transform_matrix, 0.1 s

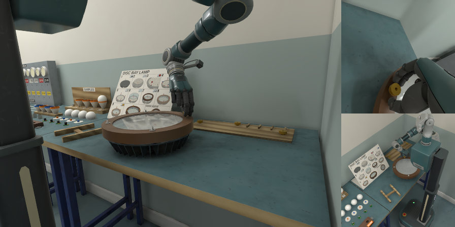R 374 -200 104, -1 0 -100, -72 -70 0, 31, tips 15 24 124, 24 70 125, 6 70 125, -10 41 66, -22 39 60. Base. Camera -248 -545 249, 82 54 -21, 54 -84 -5
matrix: 0.698 -0.716 -0.006 0.374 -0.716 -0.698 0.000 -0.200 -0.004 0.005 -1.000 0.104; gripper: 0.031; thumb: 0.015 0.024 0.124; index: 0.024 0.070 0.125; middle: 0.006 0.070 0.125; ring: -0.010 0.041 0.066; little: -0.022 0.039 0.060
base: 0.000 0.000 0.000

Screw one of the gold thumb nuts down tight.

matrix: 0.694 -0.720 -0.005 0.374 -0.720 -0.694 -0.001 -0.199 -0.003 0.005 -1.000 0.104; gripper: 0.030; thumb: 0.015 0.026 0.124; index: 0.024 0.068 0.125; middle: 0.006 0.068 0.125; ring: -0.010 0.040 0.066; little: -0.021 0.039 0.060
